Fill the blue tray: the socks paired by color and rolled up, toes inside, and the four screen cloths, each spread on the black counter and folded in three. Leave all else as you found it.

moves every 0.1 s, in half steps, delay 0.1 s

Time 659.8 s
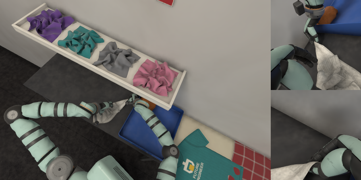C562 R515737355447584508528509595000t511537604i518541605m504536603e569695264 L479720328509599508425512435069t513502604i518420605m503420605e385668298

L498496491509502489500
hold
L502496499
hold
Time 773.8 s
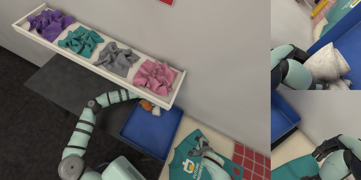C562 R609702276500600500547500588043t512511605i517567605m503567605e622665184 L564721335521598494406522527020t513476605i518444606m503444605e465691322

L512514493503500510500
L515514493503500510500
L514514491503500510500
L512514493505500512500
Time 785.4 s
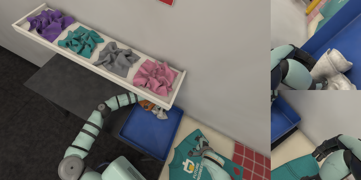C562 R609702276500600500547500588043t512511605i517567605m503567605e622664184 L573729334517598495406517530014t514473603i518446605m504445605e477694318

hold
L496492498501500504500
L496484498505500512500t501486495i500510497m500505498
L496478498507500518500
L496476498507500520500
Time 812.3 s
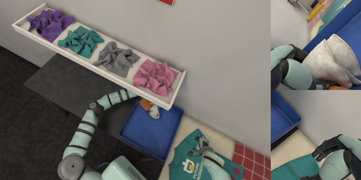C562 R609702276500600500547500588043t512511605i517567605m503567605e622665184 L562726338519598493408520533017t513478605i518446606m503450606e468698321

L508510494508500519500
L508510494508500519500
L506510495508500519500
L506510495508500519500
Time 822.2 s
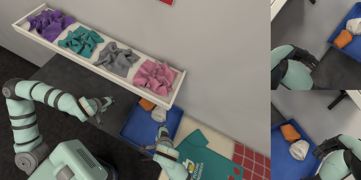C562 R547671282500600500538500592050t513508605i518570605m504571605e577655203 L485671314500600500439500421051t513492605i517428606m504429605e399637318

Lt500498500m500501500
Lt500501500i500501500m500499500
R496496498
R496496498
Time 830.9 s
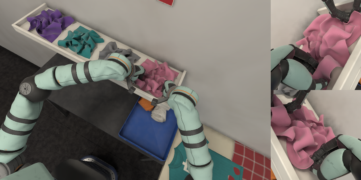C562 R548636321501600504514496599000t513542598i517547602m504549602e564627233 L518637336503600502426504433016t513474604i518445605m504446605e428615309

Rt500486507i501505503m500504504 Lt500498500i500503500m500502500
Rt500490505i499504502m500504503 Lt500494498i500504499m500502499
Rt501499501i499498499m500501501 Lt501490497i500506498m500503499
Rt500495502i500499501m500498501 Lt500501500i500502500m500502500
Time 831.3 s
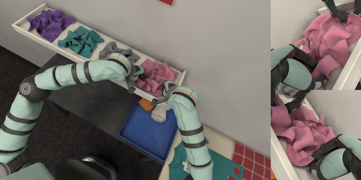C562 R548636321501600504514496599004t513534603i518550605m504551605e564627233 L518637336503600502426504433008t513469604i518449605m504448605e428615309

Rt500504499i500498499m500498499 Lt501494498i500504498m500502499
Rt501510497i500495498m500497499 Lt501487494i499510496m500505498
Rt500496501i500501500m500501500 Lt502481491i499513494m500507497
Rt500501500i500498500m500499500 Lt502483493i499511496
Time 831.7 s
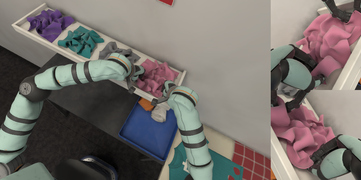C562 R548636321501600504514496599000t513539602i517547604m504548604e564627233 L518637336503600502426504433000t513464602i517453604m504452603e428615309

Rt501510495i500491497m500496499 Lt503480490i500515494m500505498
Rt503523488i499484493m500491497 Lt503479489i500516493m500505498
Rt500496502i500502501m500500501 Lt503478488i499518492m500506498
Rt500496503i500500502m500499502
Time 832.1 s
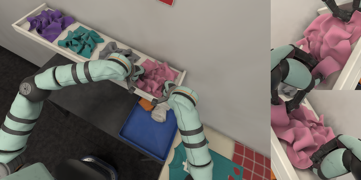C562 R548636321501600504514496599000t511540601i516546604m503545603e564627233 L518637336503600502426504433000t514463602i520453604m503454603e428615309

Rm500498502
Rt501501502i501497501 Lt503478488m501506497
Rt501503501i501494500m500495500
Rt501505500i500494499m500494500
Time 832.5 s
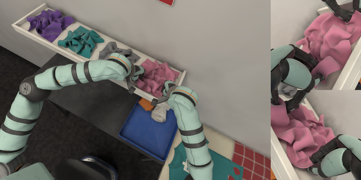C562 R548636321501600504514496599000t512536605i517546606m503544606e564627233 L518637336503600502426504433000t514463602i520453605m503454603e428615309

Ri500493498
Rt501511497i499494498m500497498
Rt503523491i498487494m501494495
Rt505533483i497480490m501491493
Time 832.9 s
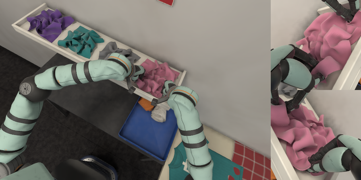C562 R548636321501600504514496599000t512537605i518543606m503541606e564627233 L518637336503600502426504433000t514463602i520453605m504454603e428615309

R499490496t506534481i498478488m501489493 L496490498
R500478494502502499500m501491495 L492478499502498499500
R502470493503504500500t506530483 L492470499503496497500
R504466492503504500500 L489466499503496497500
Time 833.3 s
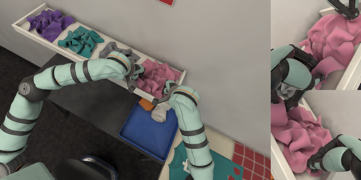C562 R549633320501600505515495599000t511545603i518541605m502538604e563626232 L517633337504600503427505432000t514463602i520453605m504454603e428614308

R504466492i497481490 L489466499503498497500
R502466493504502499500t506525485m502493496 L492466499502498496500
R502476496 L492474499
R500486497502502499500t502494502i499501500m501504501 L494486500500498500500
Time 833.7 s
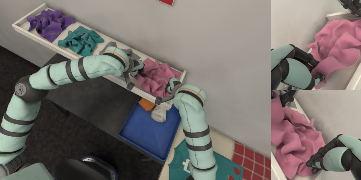C562 R550627319501600507517493598000t511546602i518541605m503538604e563624232 L516627337506600505428507431000t514463602i520453605m504454603e428612307

R497494497t501491502
Rt501491502
Rt502503498i499491497m501499500
Rt503512494i498485494m501496498
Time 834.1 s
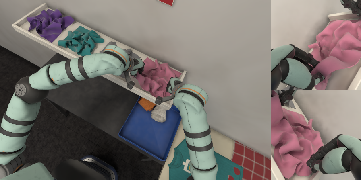C562 R550627319502600507517492598000t512544602i518543605m503539604e562623232 L516627337505600504429507430000t514463602i520453605m504454603e428611306

Rt503512494i498486494
Rt501495502i499498499m500502501
Rt500493502i499500500m499503501
Rt500495502i499499500m499502501
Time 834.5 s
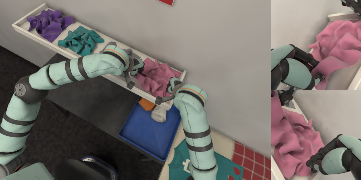C562 R550627319502600507517492598000t512544602i519542606m504539604e562623232 L516627337505600505429507430000t514463602i520453605m504454603e428611306

Rt502505498i498492497m500499500
Rt502505498
Rt501498501i499497499m500501501
Rt501496501i500498499m500502500
Rt501495502i500499500m500502501
hold
Rt501499501i499497499m500502501
Rt501494502i499500500m500503501
hold
Rt501498501i499497499m500501501
Rt502501500i499495498m500501500
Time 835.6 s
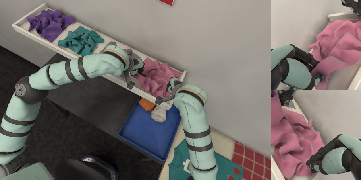C562 R550627319502600507517492598000t512544603i518542605m503539604e562623232 L516627337505600505429507430000t514463602i520453605m504454603e428611306

hold
Rt501499500i499496498
Rt502506497i498491496m500498499
Rt503509495i498489495m501497498
Rt503512494i498488495m501496498
Rt503510495
Rt503513494i498487494
Rt500495502i498500500m500502501
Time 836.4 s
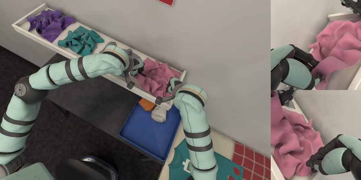C562 R550627319502600507517492598000t513545602i520540605m504539604e562623232 L516627337505600505429507430000t514463602i520453605m504454603e428611306

Rt500494502
Rt500493502i498502500
Ri499499500
Rt502510495i498488495m500497498
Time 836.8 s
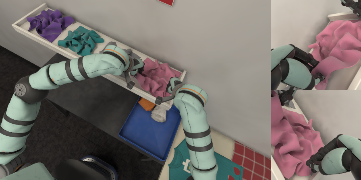C562 R550627319502600507517492598000t512543602i519542605m504539604e562623232 L516627337505600505429507430000t514463602i520453605m504454603e428611306

Rt503518490i497483492m500494497
Rt503515492i497485493m500495497
Rt501499501i498497499m500501501
Rt502494503i499501501m501503502
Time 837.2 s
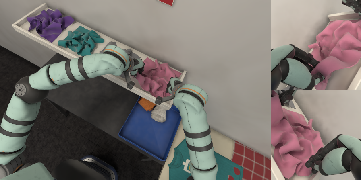C562 R550627319502600507517492598000t511545601i518539604m502538603e562623232 L516627337505600505429507430000t514463602i520453605m504454603e428611306

Rt502497502i499499500m501501501
Rt501493502i499501500m501502501
R496496498500492500500t501493502m500503501
R496498498499478498500t501490502i500503500m500505501
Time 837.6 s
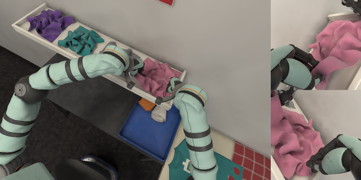C562 R550627319502600507517492598000t512544602i518542605m503539604e562623232 L516627337505600505429507430000t514463602i520453605m504454603e428611306

R494498500499470498500t501489503i500505501m500507501
R493500498498466501500t501484503i500509501m500511502
R493500498498466501500t501487503i500506500m500508501
R493498498499466498500t501481503i501512501m500509501
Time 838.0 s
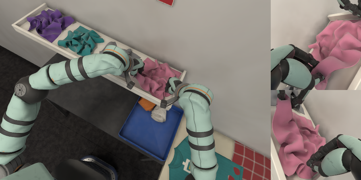C562 R549627319500600507497493600000t512544601i518543605m503541603e563625233 L516627337505600505429507430000t514463602i520453605m504454603e428611306

R493498498499466498500t501485504i500506500m500509502
R493498498497468500500t500480504i500510501m500510502
R493498498497468500500t500492501i499503500m500506501
R493498498500466500500t500491501i499508501m500509501
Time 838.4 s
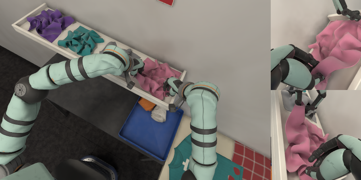C562 R548627319499600505468495595013t513527604i519553605m503551604e561627237 L516627337505600505429507430000t514463602i520453605m504454603e428611306

R493498498500466500500t500496500i499503500m500505501
R493500498499466498500t500493500i500507500m500508500
R493498498499466498500t500497500i500503500m500503500
R493498498499468498500t500493500i500507500m500507500
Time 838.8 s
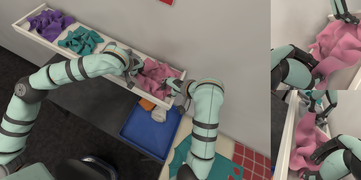C562 R548627319498600504447495585024t513521604i518558605m503558605e559628240 L516627337505600505429507430000t514463602i520453605m504454603e428611306

R493504498499476498500
R493516498496488498500
R493524498
R495526497497500497500
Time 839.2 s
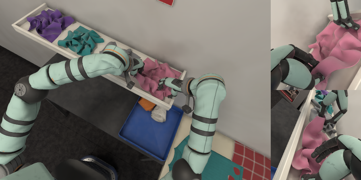C562 R547630319498600502433497574037t512515604i518564606m503564605e556628244 L516627337505600505429507430000t514463602i520453605m504454603e428611306

R495526497
R493526498499500498500
R496520498499500498500
hold
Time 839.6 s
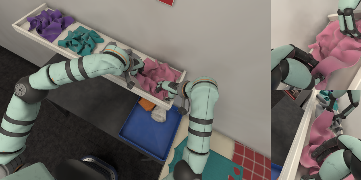C562 R546637319500600501433499574038t512514604i518565606m503565605e559633243 L516627337505600505429507430000t514463602i520453605m504454603e428611306

hold
hold
Rt500502500i500497500m500497500
Rt500505500m500498500
R496498498t500503500m500498500
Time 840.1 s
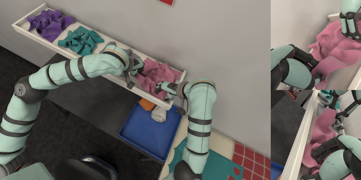C562 R546637319500600501433500574036t513515604i518564606m503564605e559633242 L516627337505600505429507430000t514463602i520453605m504454603e428611306

Rt500504500i500497500m500499500
R496496498t501512498i500491499m500495499
Rt500501500i500498500m500499500
Rt501509498i500494498m500496499
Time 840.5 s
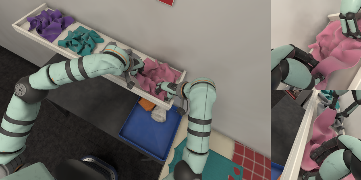C562 R546637319500600500433500574022t513524604i518557605m503560605e559633243 L516627337505600505429507430000t514463602i520453605m504454603e428611306

Rt500498501i500499500m500498500
Rt500501500i500498500m500499500
R496498498t500507498i500494499m500498499
Rt501516495i500489497m500495498
Rt501513496i500491498m500495499
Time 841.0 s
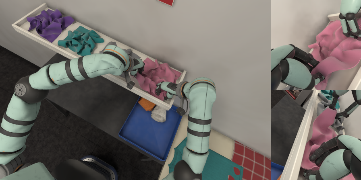C562 R546637319500600501433500574011t513530602i518551604m503557604e559633243 L516627337505600505429507430000t514463602i520453605m504454603e428611306

Rt501510497i500493498m500495499
R497496500t501509497i499494498m500495499
Rt501511496i499491497m500495499
Rt502514494i499489496m500494499
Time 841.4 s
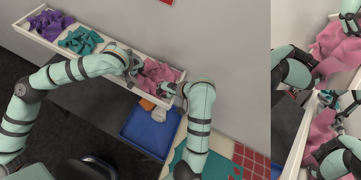C562 R546637319500600500433500574000t514537601i517547603m503551603e559633243 L516627337505600505429507430000t514463602i520453605m504454603e428611306

R496498498t502516493i500487495m500495499
Rt503517492i500485494m500495499
R496496498m500496499
R496496498t502516492m501495499
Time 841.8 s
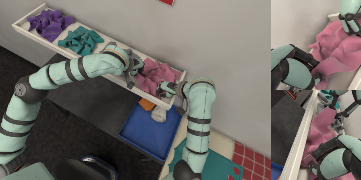C562 R546637319500600500433500574000t515540601i522546604m503547603e559633243 L516627337505600505429507430000t514463602i520453605m504454603e428611306

Rt501517491i494486494m501494498
R496498498t502518490
Ri494486493m500493497
Ri500483492
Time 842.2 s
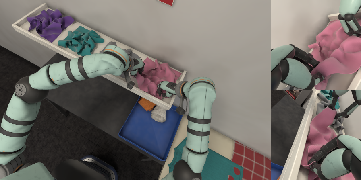C562 R546637319500600500433500574000t510541600i516545604m504548604e559633243 L516627337505600505429507430000t514463602i520453605m504454603e428611306

Rt506518490
Rm500491496
hold
R497494497500502500500
R500484494501508502500m501491496
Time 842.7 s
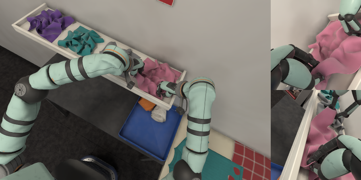C562 R546637319500600500433500574000t511541600i518543604m503548605e559633243 L516627337505600505429507430000t514463602i520453605m504454603e428611306

R504472492503514503500t505519490
R505466491504518502500
R505464491504518502500
R506464492504518502500i498484491m500490495
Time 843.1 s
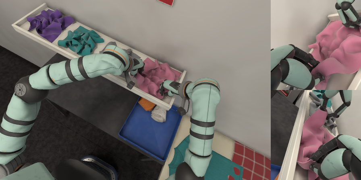C562 R547631318499600503443497582000t511541601i518543604m504548605e560630240 L516627337505600505429507430000t514463602i520453605m504454603e428611306

R505466493504518502500
R500476494
R499490496501504502500t506519489
Ri499483491
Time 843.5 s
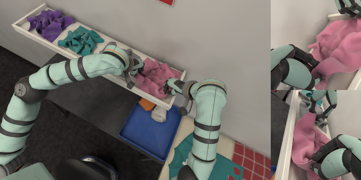C562 R548626317498600505450495586000t510541601i517543604m502548605e560628239 L516627337505600505429507430000t514463602i520453605m504454603e428611306

hold
R497496497 L496494495
R502480490502508499500 L495480491502502499500
R509464482503516500500 L494464487503502497500
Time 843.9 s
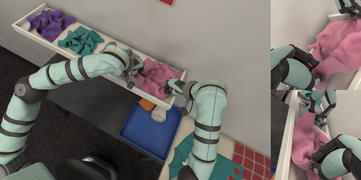C562 R549626317497600505451494587000t510541601i517543604m502548605e560628238 L516626337505600505428507431000t514463602i520453605m504454603e428611306

R513456478504518502500 L491458484503502497500e503482485
R515454477504520502500 L492456481503504497500
R515456477504520502500 L493456482
R513458478506520500500 L491456484502502499500
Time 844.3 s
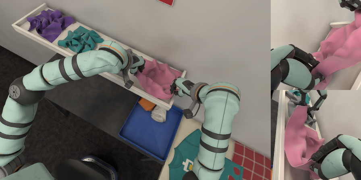C562 R552617313497600508464491593000t510541601i518543604m502548605e561624235 L515617333507600507427510432000t514463602i520453605m504454603e428607303

R504460473506516500500 L488460479502504496500
R493462467504512502500 L480462470503504495500
R486462462504512502500 L475464467503504497500
R483462462506512500500 L475464467503506497500
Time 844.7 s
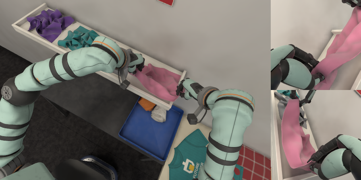C562 R553608306497599513476487596000t510541601i517543604m502548605e563619227 L512608328510599508425513435000t514463602i520453605m504454603e425602301

R486464462504512499500 L475462467502506496500
R488464463503510500500 L476464468502504496500
R489464465504510502500 L476464468503504497500
R488464463504510502500 L476466468503504497500
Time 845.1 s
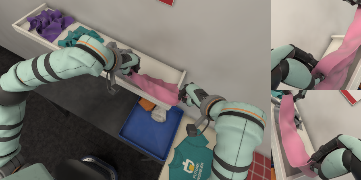C562 R551600298498599517485483597000t510541601i517543604m502548605e564616221 L507601321513599510423517438000t514463602i520453605m504454603e420599299

R480468464503508500500 L471468469502504496500
R472474466503506500500 L469474469
R467478470 L466478471502502499500
R467476470501504502500 L466478471502502499500
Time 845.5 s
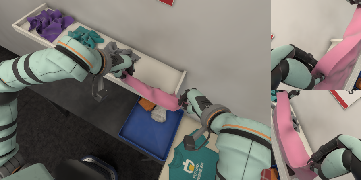C562 R547596291498598519489481598000t510541601i517543604m502548605e564614217 L502596315515598511422519440000t514463602i520452605m504454603e415597298

R467478470501504502500 L464478470
R469478469503502500500 L464478470502502499500
R469476469503502500500 L467478470502504499500
R469478469502504499500 L466478471
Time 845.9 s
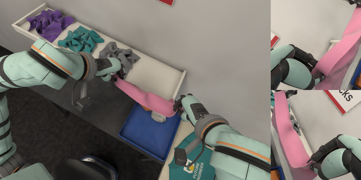C562 R540591284498598521492479597000t510541601i517543604m502548605e563610213 L495591308517598513421521442000t514463602i520452605m504454603e407594297

R464484476 L462484477499502498500
R459490482 L457490484
R456494488 L456494488
R456494488 L456494488
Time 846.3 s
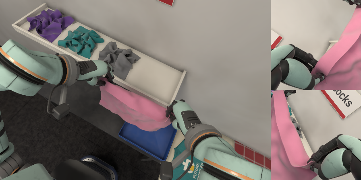C562 R532589280499598521493479598000t510541601i517543604m502548605e561607211 L486589304518598512421522442000t514463602i520452605m504454603e400593297

R456492488 L457492486
R457492486 L459492485
R473496489 L473494489t503478488
hold
